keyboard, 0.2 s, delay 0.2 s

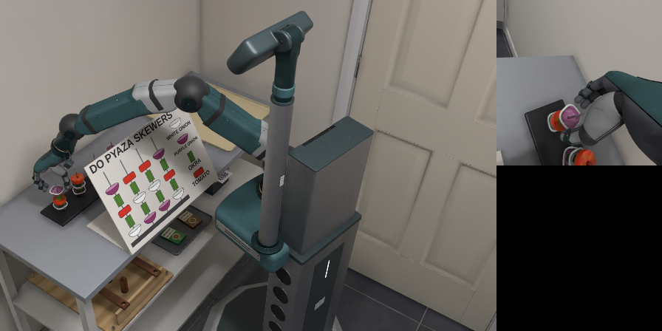R -522 1231 1270, 14 99 -1, -99 14 4, 53, tips 15 12 124, 21 80 126, 4 79 125. Base. Camera 1345, 3 66 75, 100 -5 0

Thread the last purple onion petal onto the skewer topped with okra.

> d12 r29 w8 e1 j2 z10
